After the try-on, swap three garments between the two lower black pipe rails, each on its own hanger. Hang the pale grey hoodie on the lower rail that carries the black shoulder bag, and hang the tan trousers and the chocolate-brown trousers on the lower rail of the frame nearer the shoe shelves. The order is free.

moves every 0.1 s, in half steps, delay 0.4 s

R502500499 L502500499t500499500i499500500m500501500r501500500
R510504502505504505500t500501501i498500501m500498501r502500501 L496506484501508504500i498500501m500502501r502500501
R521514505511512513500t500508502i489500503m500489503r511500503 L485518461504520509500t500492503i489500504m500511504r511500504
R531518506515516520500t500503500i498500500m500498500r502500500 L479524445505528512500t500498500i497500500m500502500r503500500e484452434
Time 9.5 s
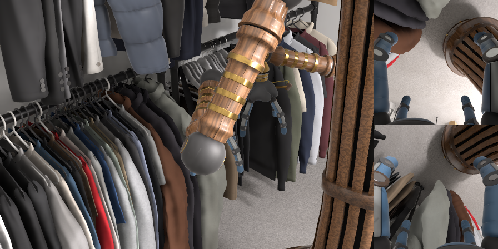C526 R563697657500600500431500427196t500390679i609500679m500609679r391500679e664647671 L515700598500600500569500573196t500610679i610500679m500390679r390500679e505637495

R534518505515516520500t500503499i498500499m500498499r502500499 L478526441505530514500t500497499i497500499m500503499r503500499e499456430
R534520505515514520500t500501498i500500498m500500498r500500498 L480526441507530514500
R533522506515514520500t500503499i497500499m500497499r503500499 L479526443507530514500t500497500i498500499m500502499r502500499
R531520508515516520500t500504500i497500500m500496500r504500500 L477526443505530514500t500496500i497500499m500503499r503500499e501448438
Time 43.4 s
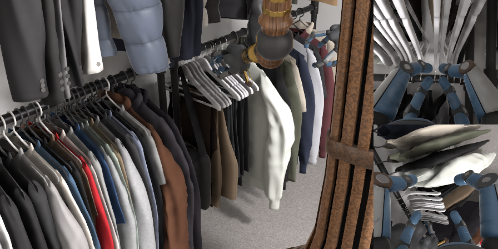C526 R635654728444565552464538415109t500436679i564500679m500564679r436500679e736539643 L526656716439541568467565431025t500522679i523500679m500478679r477500679e559592570

L466520535
L474516528
L478512521
L481510518
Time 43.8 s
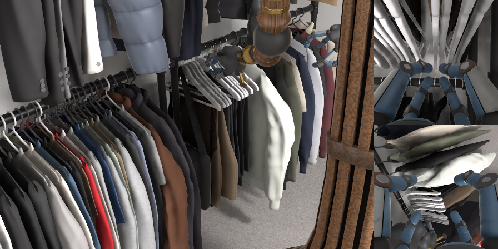C526 R636654728444565552464538415109t500436679i564500679m500564679r436500679e736539643 L522659719440541569465565432025t500522679i523500679m500478679r477500679e558590575

L483508516
L484510514
L486510515
L486506513
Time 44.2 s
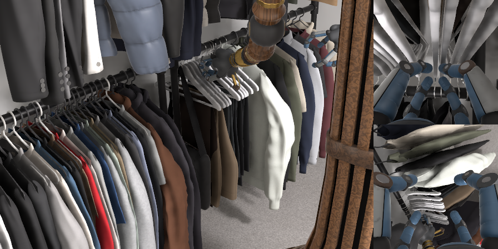C526 R635654728444565552464538415109t500436679i564500679m500564679r436500679e736539643 L515663727440541569465565432025t500522679i523500679m500478679r477500679e556586585

L489504512
L490506508
L490504506
L493502502t500501500
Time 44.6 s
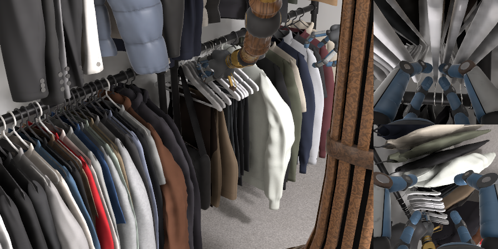C526 R635654728444565552464538415109t500436679i564500679m500564679r436500679e736539643 L511666732440541569465565432025t500522679i523500679m500478679r477500679e554582594

hold
hold
Lt500498501i497500500m500503500r503500500
Lt500496501i495500500m500505500r505500500
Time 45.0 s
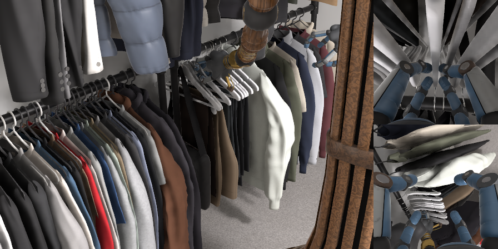C526 R636654728444565552464538415109t500436679i564500679m500564679r436500679e736539643 L509668734440541569465564432025t500522679i523500679m500477679r477500679e553578600

Lt500495500i494500500m500506500r506500500
Lt500500499i499500499m500501499r506500499
Lt500494496i492500495m500509495r508500495
Lt500486492i480500488m500521488r519500488
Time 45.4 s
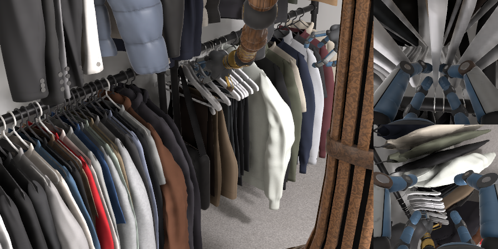C526 R635654728444565552464538415109t500436679i564500679m500564679r436500679e736539643 L509668734440541569465564432024t500521679i522500679m500478679r478500679e553577601

Lt500479488i470500481m499531481r528500481
Lt500479487i469501479m499532479r529499480
Lt500480488i470501480m499530480r528499481
hold
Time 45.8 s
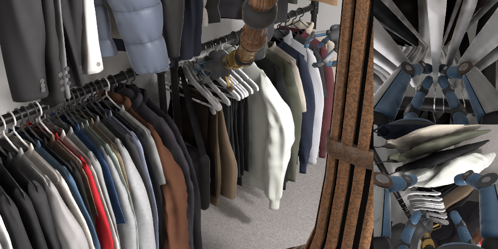C526 R635654728444565552464538415109t500436679i564500679m500564679r436500679e736539643 L509668734440541569465565432020t500519678i520500679m501480679r482500679e553577601

Li471502481
hold
hold
hold
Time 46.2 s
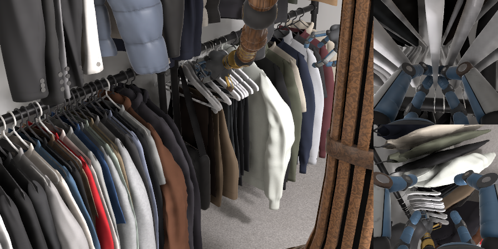C526 R635654728444565552464538415109t500436679i564500679m500564679r436500679e736539643 L509668734440541569465564432014t500516677i517499678m501482678r484501677e553577601

hold
L501492494
hold
hold
hold
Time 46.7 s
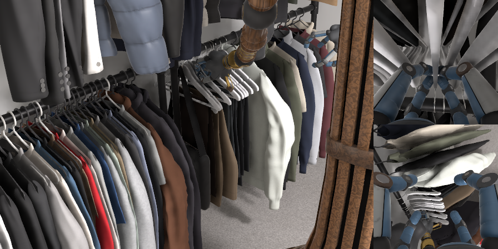C526 R635654728444565552464538415109t500436679i564500679m500564679r436500679e736539643 L509668734440541569465564432014t500516677i517499677m501483678r484500677e553577601

hold
L501488496
L501484494
L506478491m498529480r526498482e512516476
